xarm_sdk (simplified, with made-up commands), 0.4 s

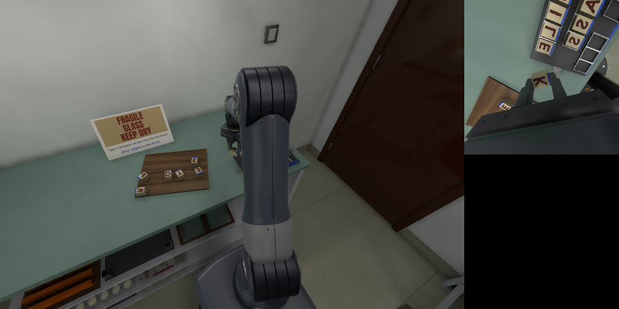R 518 -147 949, 1 0 -100, -82 -57 -1, 34. Base. Head -26 47. Camera 13 117 1522, 61 -31 -73, -45 -90 0
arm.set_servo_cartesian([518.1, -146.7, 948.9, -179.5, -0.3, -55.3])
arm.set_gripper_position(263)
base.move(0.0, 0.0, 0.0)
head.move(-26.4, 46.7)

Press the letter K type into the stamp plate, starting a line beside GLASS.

arm.set_servo_cartesian([477.7, -245.0, 947.2, -179.6, -0.3, -70.7])
arm.set_gripper_position(186)
head.move(-26.3, 46.7)
